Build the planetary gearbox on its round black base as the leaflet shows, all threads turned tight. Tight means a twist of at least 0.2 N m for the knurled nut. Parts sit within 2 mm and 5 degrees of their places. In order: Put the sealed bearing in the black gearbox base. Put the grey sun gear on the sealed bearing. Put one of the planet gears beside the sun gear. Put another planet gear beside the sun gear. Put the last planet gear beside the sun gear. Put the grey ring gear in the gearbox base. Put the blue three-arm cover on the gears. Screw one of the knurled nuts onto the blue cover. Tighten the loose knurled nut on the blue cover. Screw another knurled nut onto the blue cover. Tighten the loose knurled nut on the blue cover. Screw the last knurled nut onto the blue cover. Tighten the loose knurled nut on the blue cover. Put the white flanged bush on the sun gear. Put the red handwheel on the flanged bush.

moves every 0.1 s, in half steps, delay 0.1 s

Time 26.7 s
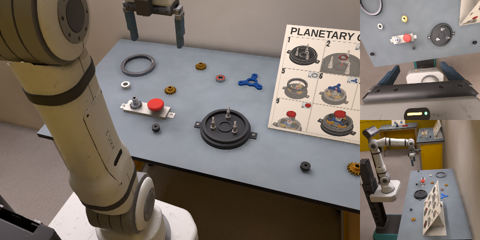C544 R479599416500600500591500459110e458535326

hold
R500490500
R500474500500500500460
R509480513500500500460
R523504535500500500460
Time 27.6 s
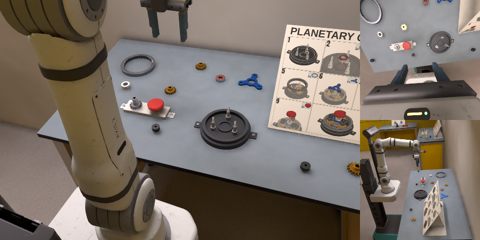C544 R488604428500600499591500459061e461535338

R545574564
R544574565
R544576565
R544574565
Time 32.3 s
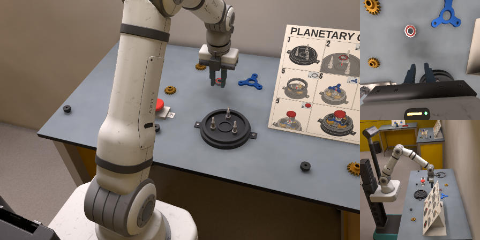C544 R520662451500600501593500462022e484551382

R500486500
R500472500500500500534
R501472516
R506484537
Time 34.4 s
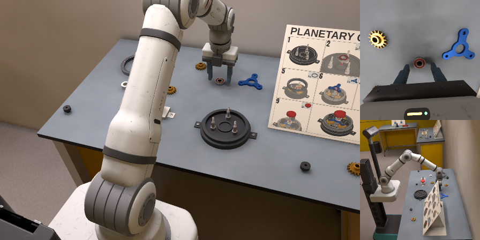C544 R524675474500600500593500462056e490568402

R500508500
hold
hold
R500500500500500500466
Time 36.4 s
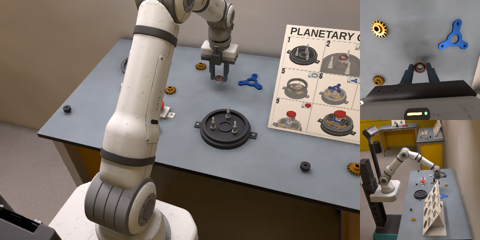C544 R522667465500600501593500463034e487560393

R485470406
R485472406498498501500
R488472407500498500500
R492472406500498500500
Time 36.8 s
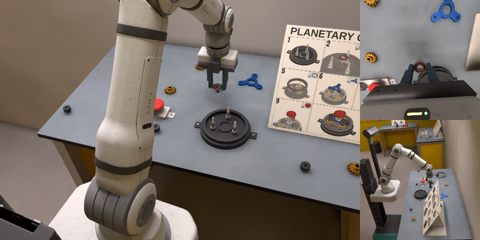C544 R518661445500600500593500464034e482548378

R499474406498498501500
R513478412
R523486424497498499500
R521508449
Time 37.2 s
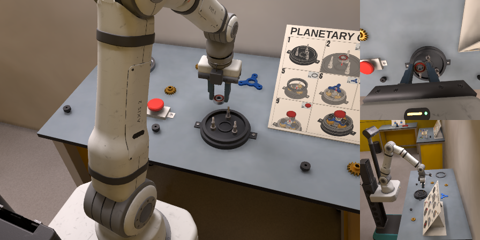C544 R518655425500600500594500466034e478541362

R514528474
R507530493
R503520498
R500510500
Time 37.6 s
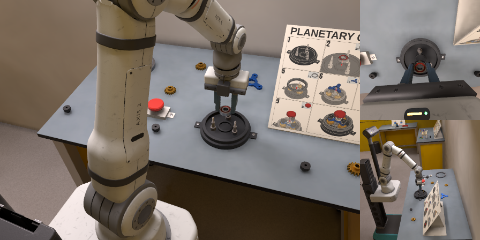C544 R522659417500600499594500466034e479540360

hold
R500500500
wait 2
R499502496
R499506491
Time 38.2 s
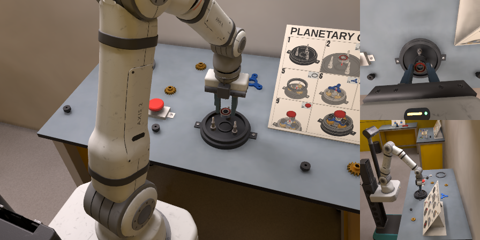C544 R522661417500600499594500466034e480541361

R500516493
R501524497
R500528500
R500528500
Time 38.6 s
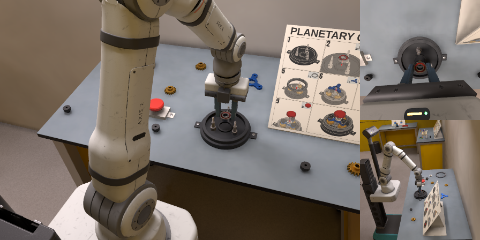C544 R522664416500600499594500466034e481541362

R500528500
R500528500
R500522500
R500516500
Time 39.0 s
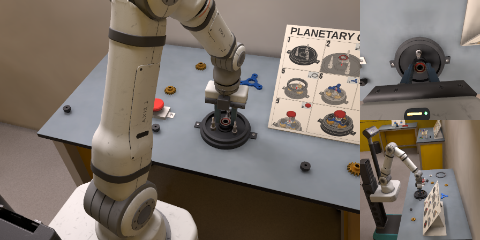C544 R522670416500600499594500466034e483543366

R500512500
R500508500
hold
hold
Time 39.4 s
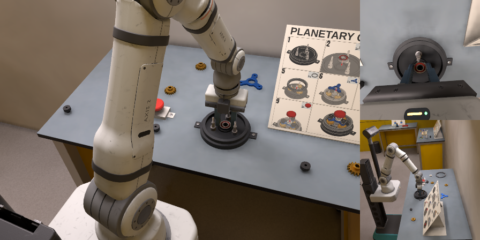C544 R522673416500600499594500466034e485544367

R500502500500500500510
R500502500500500500507
hold
R500502500
R498494501
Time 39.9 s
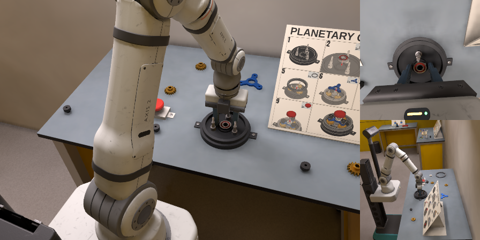C544 R522673416500600499594500466041e485544368

R500480500
R500460500
R500444500
R485440506500500500497
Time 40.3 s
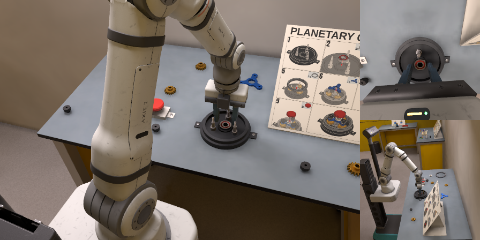C544 R522667416500600499594500466041e483543365

R458444516
R434458528
R418478536
R411492540
